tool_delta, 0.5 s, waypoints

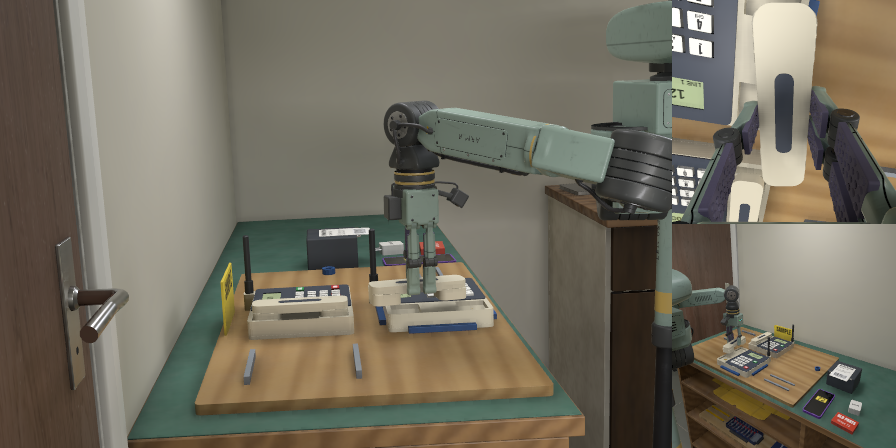R 112 336 1322, -1 100 0, 20 0 -98, 39. Base. Camera 436, -1 18 98, 100 5 0

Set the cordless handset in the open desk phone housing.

R540482508500502520490
